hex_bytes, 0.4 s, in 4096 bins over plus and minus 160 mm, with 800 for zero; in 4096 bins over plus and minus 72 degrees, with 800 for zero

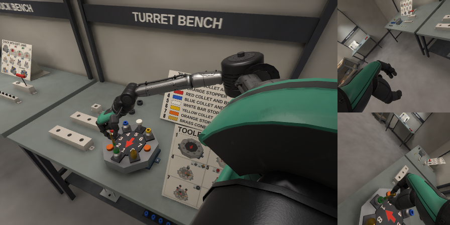R -225 476 454, 0 100 0, -99 0 15, 0, tips 16 37 124, 16 56 126, 6 45 63, -10 43 56, -22 42 51. L -607 231 -119, 0 100 -1, 79 -1 -62, 43, tips 15 -17 125, 24 -76 125, 6 -76 125, -10 -41 66, -22 -39 59. Base. Head -51 38. Camera 679, 0 62 79, 100 0 0

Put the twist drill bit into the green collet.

80080287E800800800FFF8008008008008008008008008008008008008008008008008008008008008008C7800800800800800800800800800800800800800800800800800800800800
